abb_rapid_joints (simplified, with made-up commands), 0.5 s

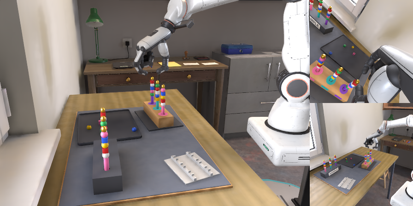R joints 18 3 103 16 57 -71, 615 -77 178, 0 -1 -100, 93 37 0, 22, tips 24 36 155, 24 96 156, 9 62 99, -14 57 87, -31 56 78. Torso joints 329. Base. Camera 623 981 427, -2 -94 -33, -100 2 0
MoveAbsJ [18.3,2.5,102.9,15.6,56.8,-70.6], v10, fine, tool0;
g_MoveTo 21.6;
Set_thumb [23.7,36.3,154.9];
Set_index [23.9,96.0,156.4];
Set_middle [9.3,62.4,99.5];
Set_ring [-14.1,56.9,86.9];
Set_little [-30.9,56.2,78.4];
Set_torso [329.1];
Set_base [0.0,0.0,0.0];

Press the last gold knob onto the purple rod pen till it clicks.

MoveAbsJ [19.6,-0.7,98.3,10.3,65.8,-69.9], v150, fine, tool0;
g_MoveTo 27.3;
Set_thumb [23.4,32.8,154.5];
Set_index [23.2,100.6,156.4];
Set_middle [9.3,61.4,104.5];
Set_ring [-14.0,56.2,92.5];
Set_little [-30.7,56.4,82.2];
Set_base [-0.1,0.0,0.0];
